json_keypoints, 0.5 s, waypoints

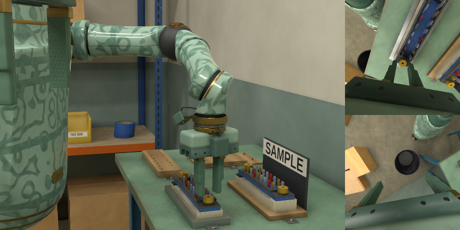R 341 -483 337, 0 0 -100, 0 100 0, 110. L 482 -23 75, 0 0 -100, 80 59 0, 30. Base. Camera 528 -878 384, -14 97 -18, 99 14 1
{"right": {"points": [340.6, -482.7, 456.7, 340.5, -547.7, 336.6, 340.5, -417.7, 336.7]}, "left": {"points": [482.4, -23.0, 194.8, 502.4, -8.5, 74.7, 462.5, -37.9, 74.8]}, "base": [0.0, 0.0, 0.000]}

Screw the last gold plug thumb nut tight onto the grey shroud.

{"right": {"points": [340.7, -482.3, 456.9, 340.7, -547.3, 336.9, 340.7, -417.3, 336.9]}, "left": {"points": [482.8, -22.7, 182.4, 498.6, -4.2, 62.3, 466.1, -41.5, 62.5]}}
